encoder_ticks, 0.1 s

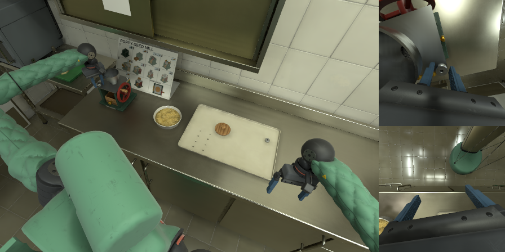R joints 105 79 -92 133 -65 107 -145, 469 -387 270, -29 0 -96, -36 92 11, 110. L joints 65 91 -64 103 -90 90 -97, 604 712 162, 0 0 -100, -94 34 0, 35. Torso joints 667. Base. Camera 35 -197 999, 55 28 -79, 51 -86 5
3242,2950,1000,3557,1306,3263,393,110,2782,3079,1321,3221,1028,3077,941,35,667,0,0,2048

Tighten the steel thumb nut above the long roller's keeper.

3242,2950,1000,3557,1306,3263,393,110,2771,3078,1331,3220,1029,3075,1253,35,667,0,0,2048
